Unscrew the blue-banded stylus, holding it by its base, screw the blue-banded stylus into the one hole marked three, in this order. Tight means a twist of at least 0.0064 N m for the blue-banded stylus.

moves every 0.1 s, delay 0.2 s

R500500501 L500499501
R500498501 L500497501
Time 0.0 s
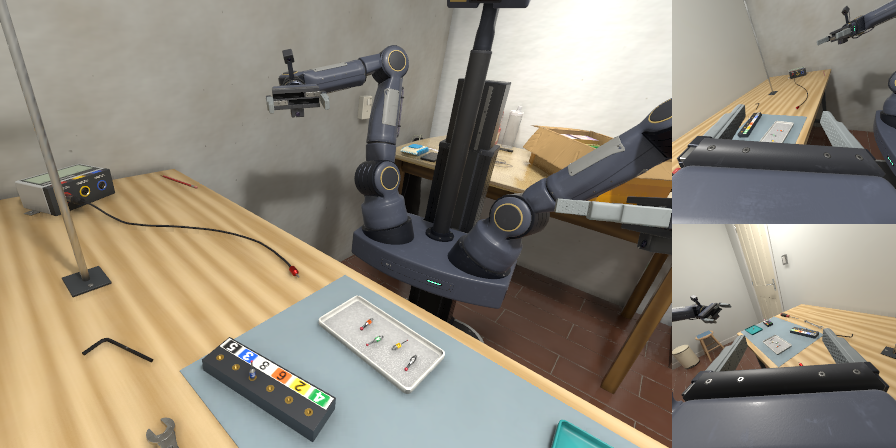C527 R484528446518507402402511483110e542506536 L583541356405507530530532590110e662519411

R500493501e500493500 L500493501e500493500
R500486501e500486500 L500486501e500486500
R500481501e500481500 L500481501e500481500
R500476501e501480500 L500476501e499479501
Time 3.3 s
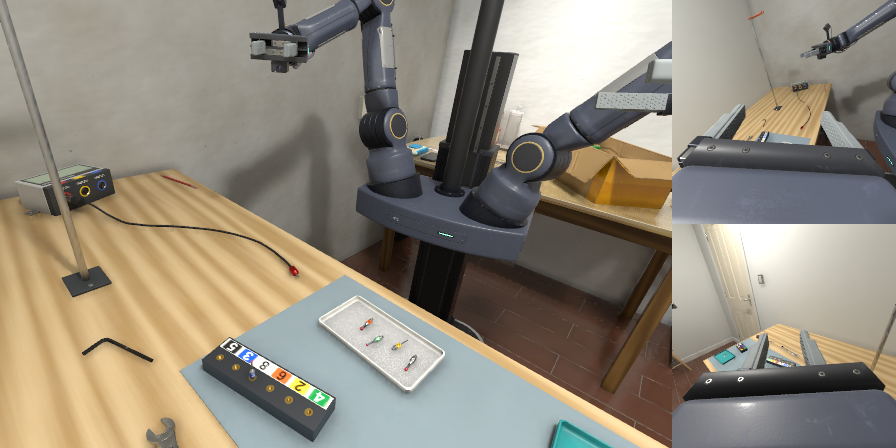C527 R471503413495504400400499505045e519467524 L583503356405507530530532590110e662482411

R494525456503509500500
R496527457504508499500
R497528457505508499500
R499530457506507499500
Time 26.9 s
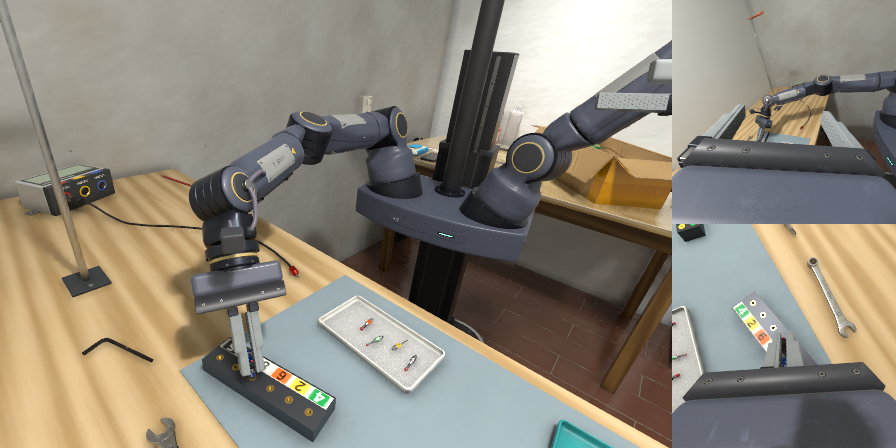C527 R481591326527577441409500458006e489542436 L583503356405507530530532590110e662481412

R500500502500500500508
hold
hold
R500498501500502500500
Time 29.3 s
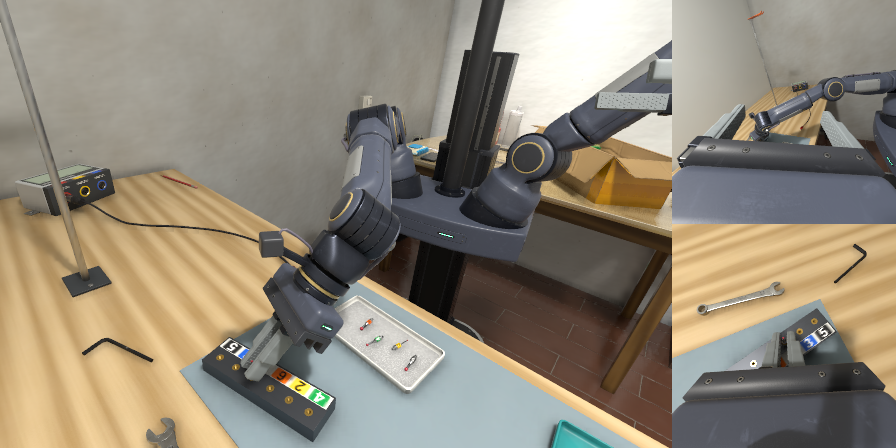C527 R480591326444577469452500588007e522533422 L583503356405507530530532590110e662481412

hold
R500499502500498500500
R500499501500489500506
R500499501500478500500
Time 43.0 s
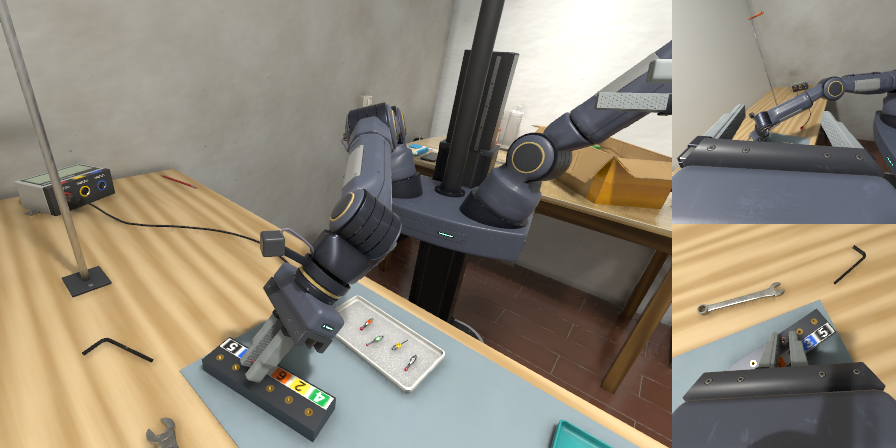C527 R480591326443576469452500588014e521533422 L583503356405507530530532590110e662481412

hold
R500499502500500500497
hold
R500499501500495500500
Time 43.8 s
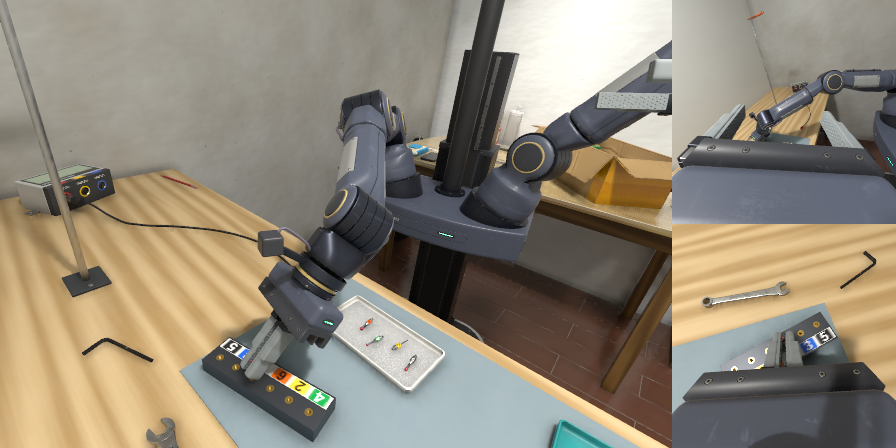C527 R480591326449576461439500579006e518527424 L583503356405507530530532590110e662481412

R501500502501464500500
R501500502501464500500
R501500502500464500500
R501500501500464501500
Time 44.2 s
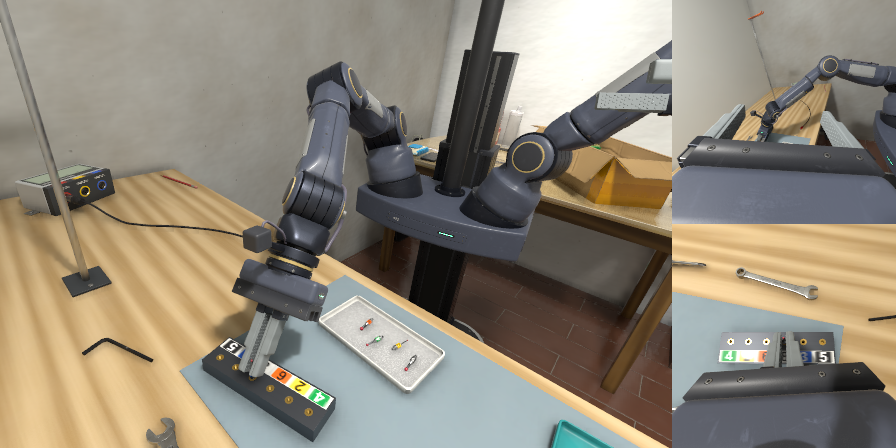C527 R481591326480577439405500531006e497519436 L583503356405507530530532590110e662481412

R501499501500465501500
R501499501500466500500
R500499501499470500500
R500499501499477500500
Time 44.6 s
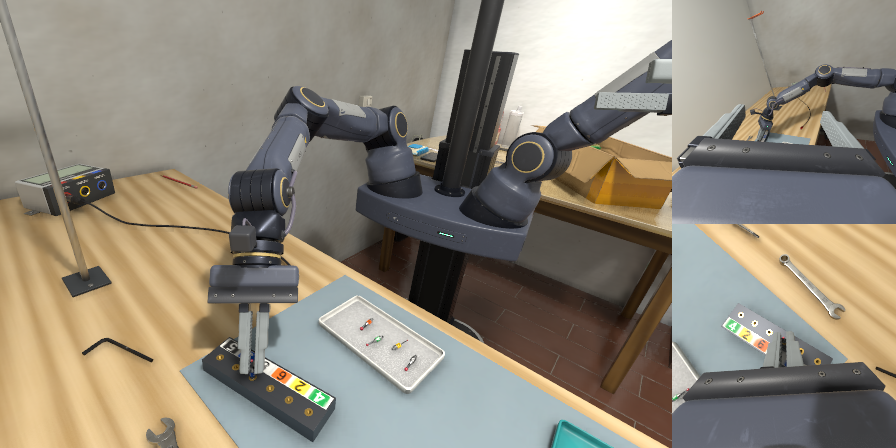C527 R481591326510577437401500484006e485530440 L583503356405507530530532590110e662481412

R500500502499489500500
hold
hold
R500500502501500500510
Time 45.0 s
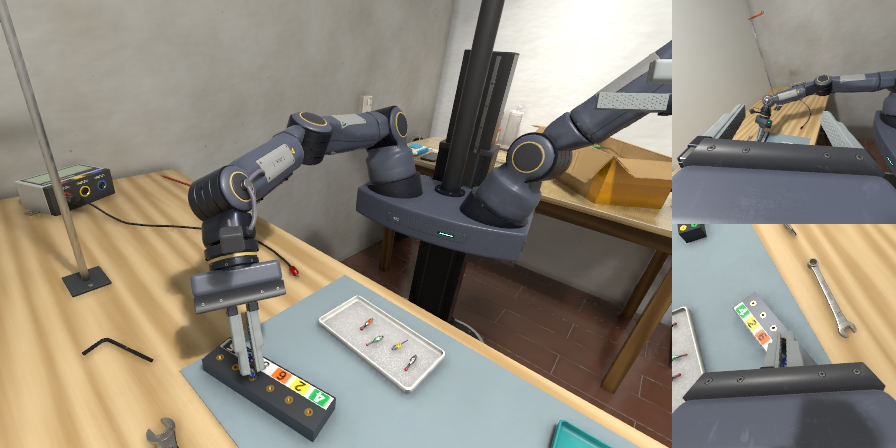C527 R481591326527576441409500458006e488542436 L583503356405507530530532590110e662481412

R500500502501500500508
hold
hold
R500498501499504501500
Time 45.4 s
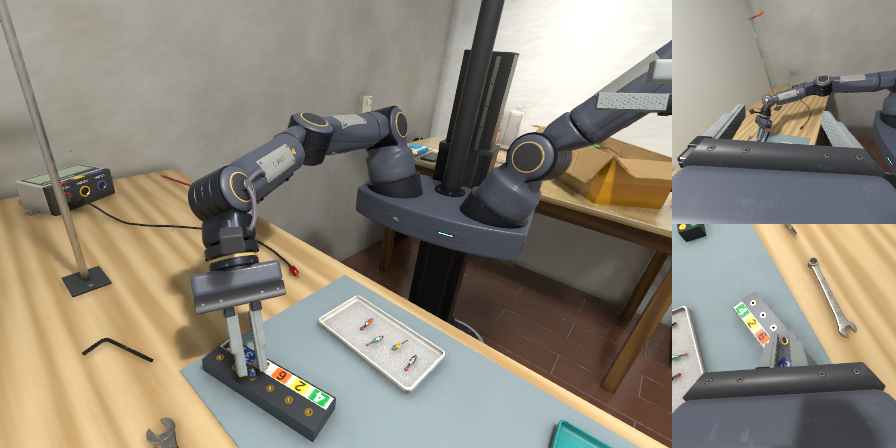C527 R481591326527577442409500458016e489542435 L583503356405507530530532590110e662481412

R499498500500514501500
R499499501500522500500
R499499502500529500500e497467509
R499499502500533500500
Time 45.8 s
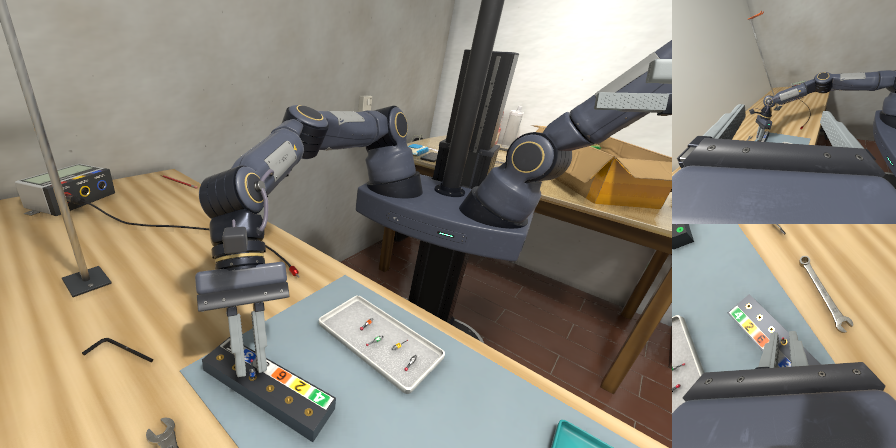C527 R481591326515577438403499476014e485536439 L583503356405507530530532590110e662481412

R500499502499535499500
R499499502499536499500
R498499502500536500500
R498499501500540500500e556493475
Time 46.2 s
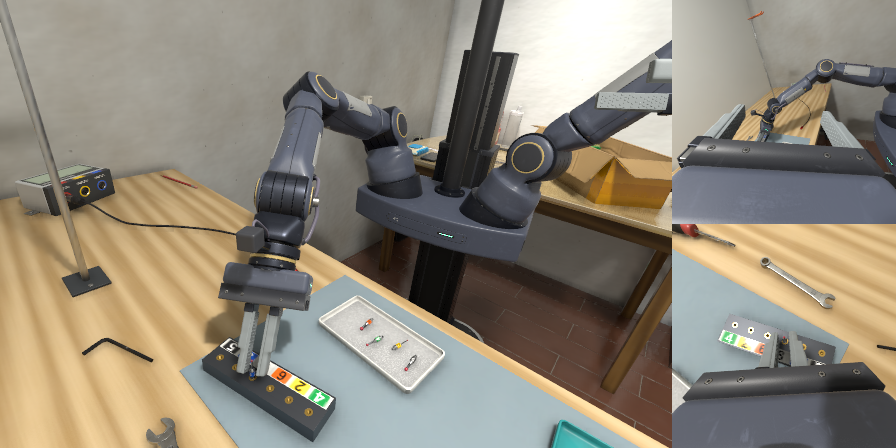C527 R481592326487576437402500520014e490523439 L583503356405507530530532590110e662481412

R498498501500543500500
R500497502500539500500
R500499502500532500500
R500500503500523500500
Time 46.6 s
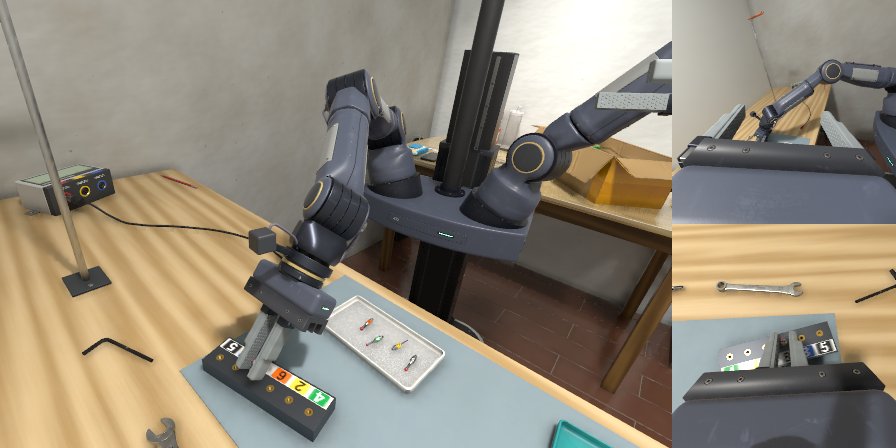C527 R480591326454577455430500571014e511520429 L583503356405507530530532590110e662481412

R501500503500512500500
R500499502500504500496
hold
hold
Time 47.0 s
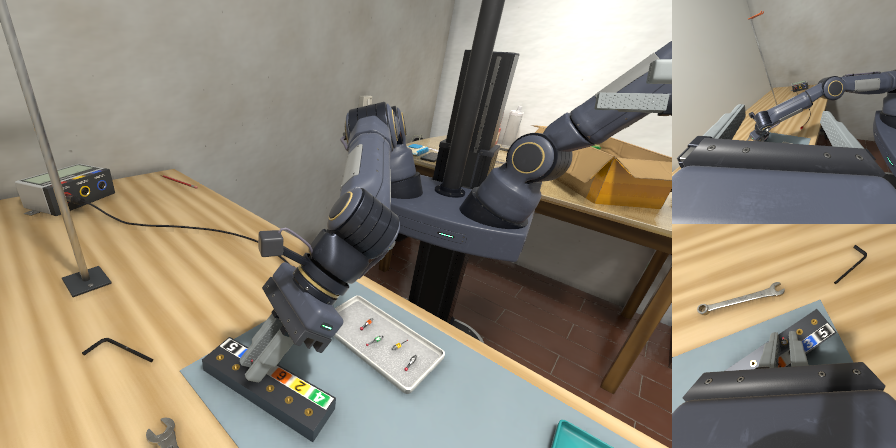C527 R480591326444577469452500588014e521532422 L583503356405507530530532590110e662481412

R500499502500500500497
hold
R500499502500500500497
R500499502500495500500
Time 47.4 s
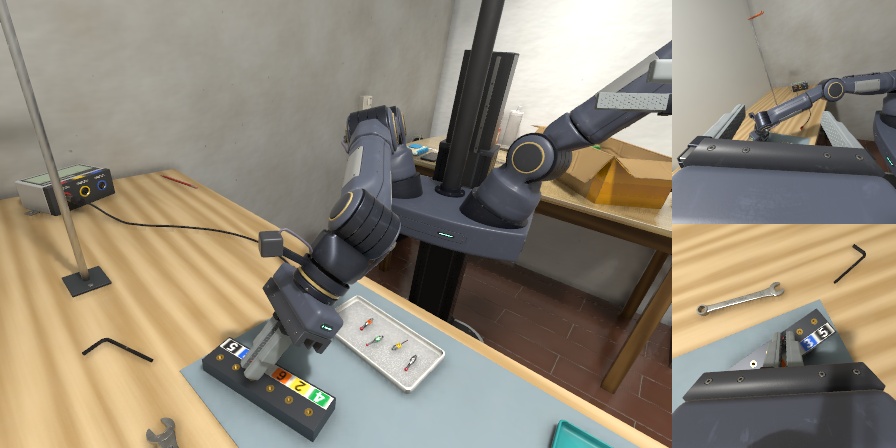C527 R480591326444577469452500588007e522534422 L583503356405507530530532590110e662481412

R500499501500485500500
R500500501500476500506
R500500501500469500500
R501500502500465500500
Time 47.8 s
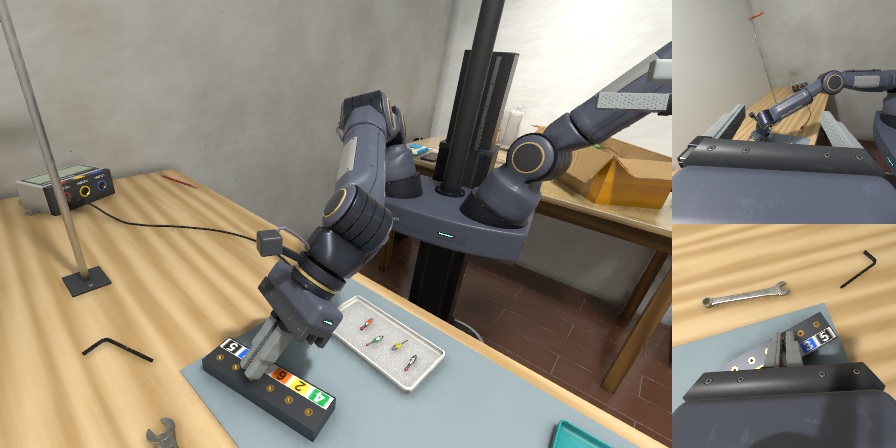C527 R480591326451576458435500576006e515523426 L583503356405507530530532590110e662481412

R501500502500464500500
R501500502501464500500
R501500502501464500500
R501500502500464501500
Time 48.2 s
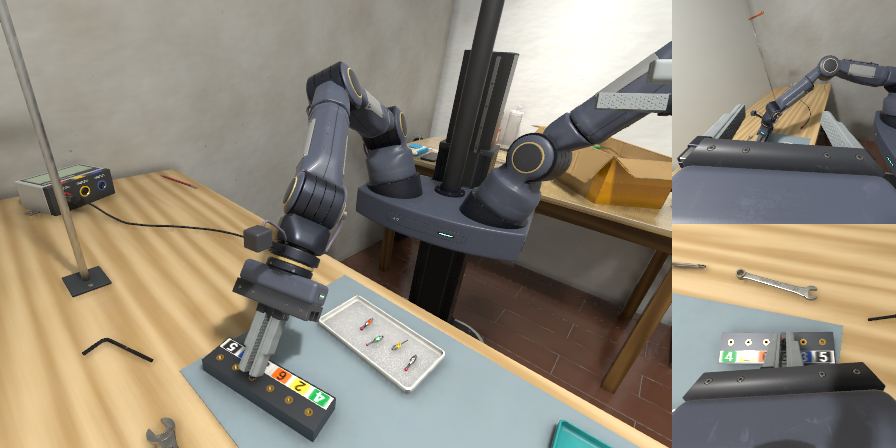C527 R481591326476576440408500538006e502518433 L583503356405507530530532590110e662481412

R501499501500465501500
R501499501500466500500
R500499501500469500500
R500499501499476500500
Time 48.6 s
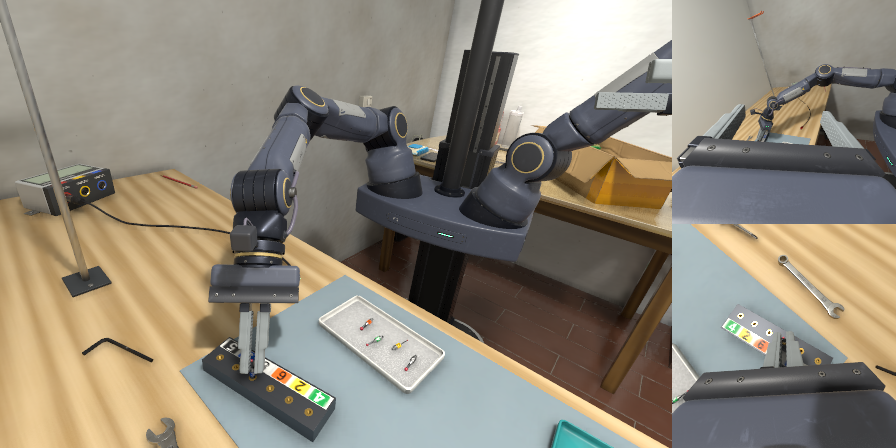C527 R481591326509577437401500486006e485530440 L583503356405507530530532590110e662481412

R500500501499487500500
hold
hold
R500500502500501500510
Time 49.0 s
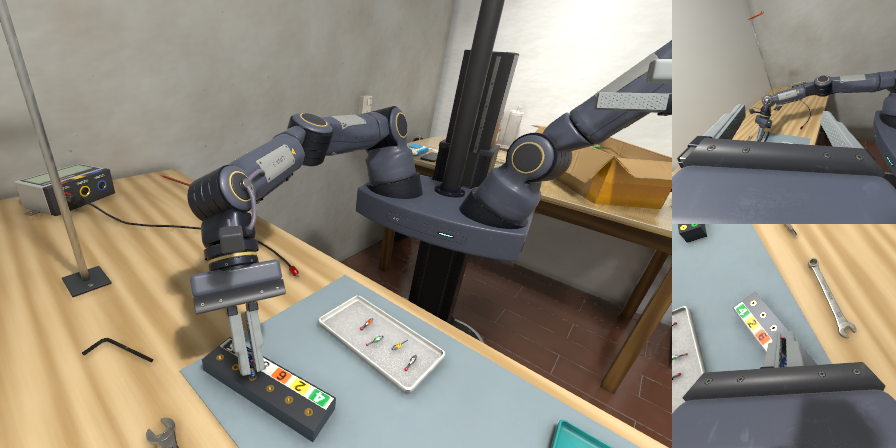C527 R481591326528576442409500458006e489542435 L583503356405507530530532590110e662481412

R500500502500501500508
hold
hold
hold
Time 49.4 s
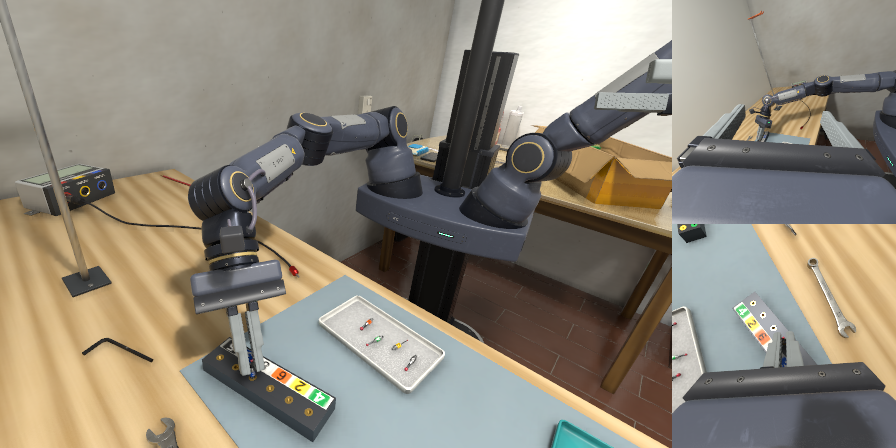C527 R481591326527576441409500458008e489542436 L583503356405507530530532590110e662481412

R500498501500507500500
R499498501500518500500e485478513
R498499502500526500500
R499500502500530500500
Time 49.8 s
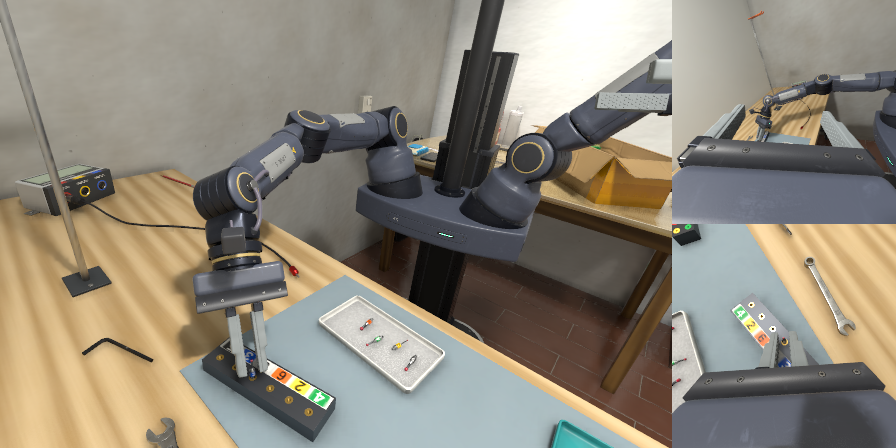C527 R481591326522577440406500466014e488541437 L583503356405507530530532590110e662481412

R500500501500534500500
R500499501500536500500
R499498502500536500500
R498498502500538500500
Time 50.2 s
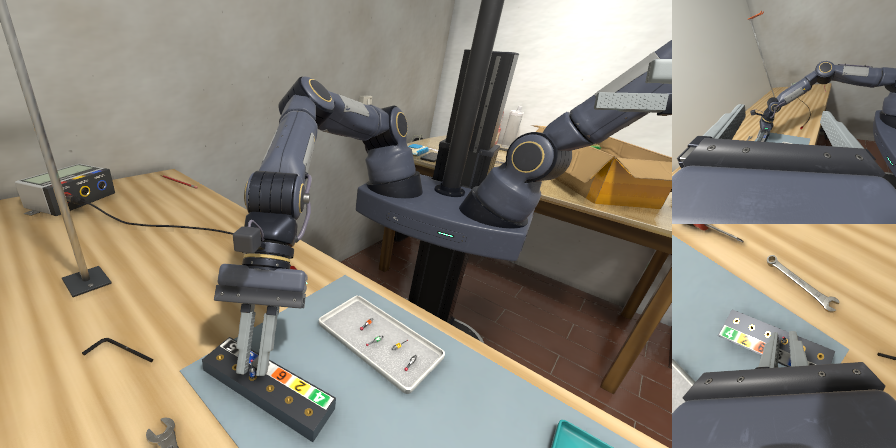C527 R481592326492577436401500512014e488526439 L583503356405507530530532590110e662481412

R497498501500541500500
R498498501499542500500
R500498502499536501500
R501499503500529500500
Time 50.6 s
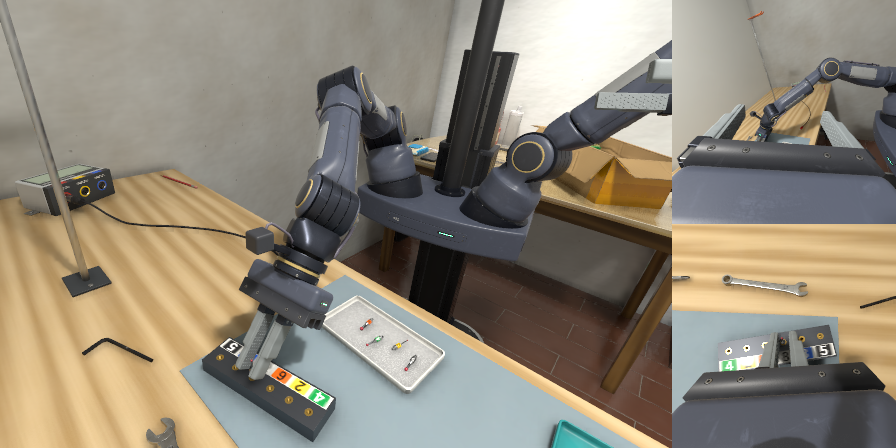C527 R480591326459577451423500564014e507519430 L583503356405507530530532590110e662481412

R501499503500519500500
R501500503500508500496
hold
hold
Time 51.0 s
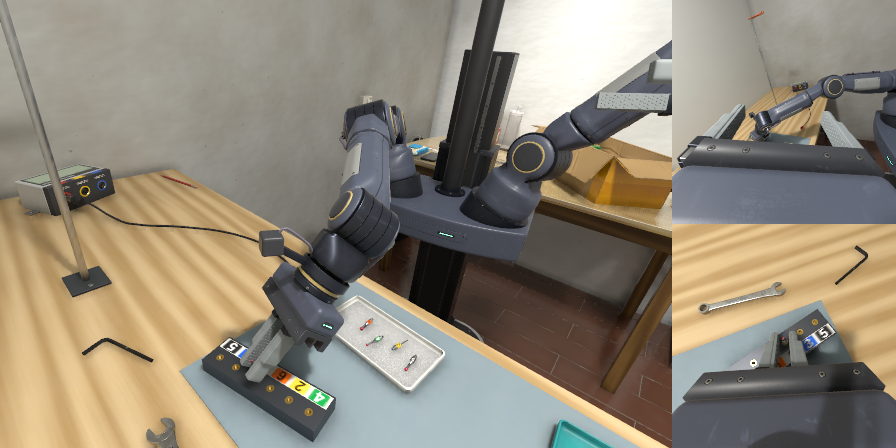C527 R480591326444576468451500587014e520532423 L583503356405507530530532590110e662481412

hold
R499499502500500500497
hold
R499499502
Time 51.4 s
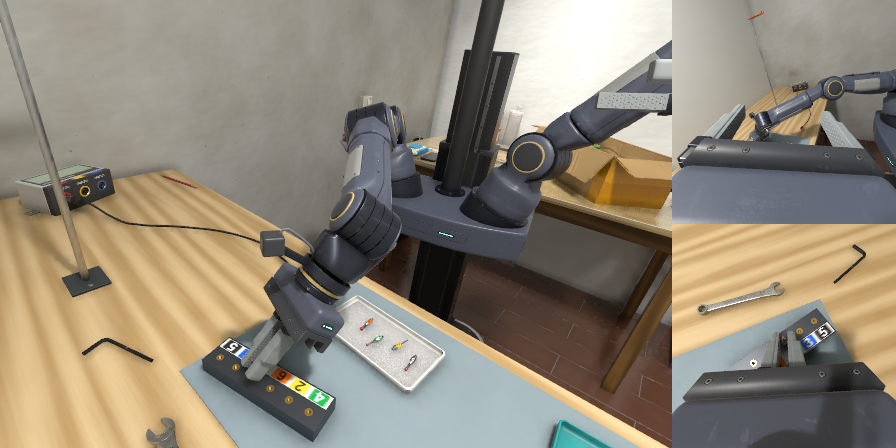C527 R480591327444576469452500588007e521533422 L583503356405507530530532590110e662481412

R499499501500492500497
R499499501500481500500e484467511
R499500501500473500500
R500500501500467500506
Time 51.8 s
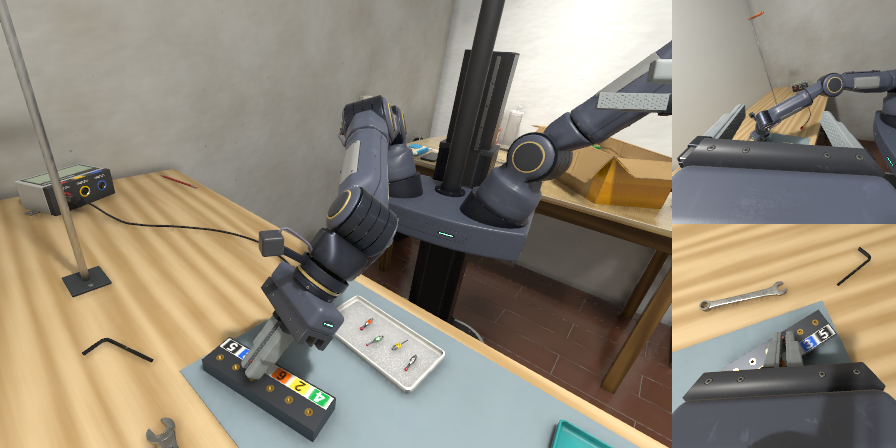C527 R480591326447577464444500583006e519530423 L583503356405507530530532590110e662481412

R500500501500464500500
R501500501500463500500
R501500501500464501500
R501500501500466501500
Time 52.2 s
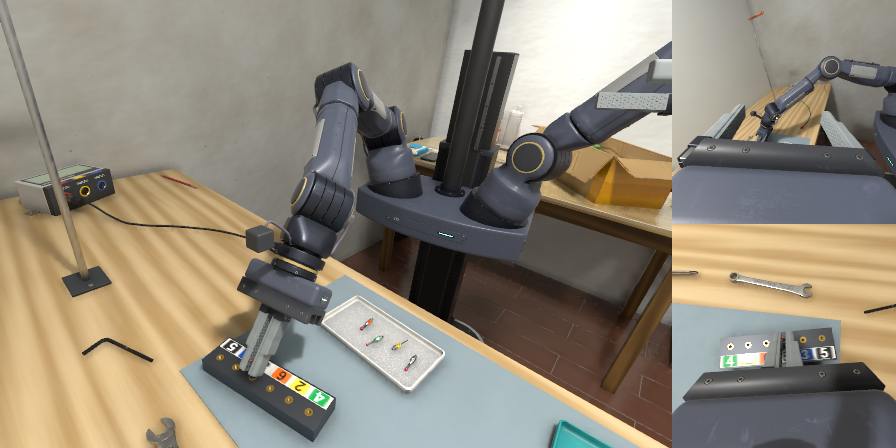C527 R481591326471577442411501545006e506517432 L583503356405507530530532590110e662481412

R501500501500466500500
R501499501500465500500
R501499501500466500500
R500499501499471500500
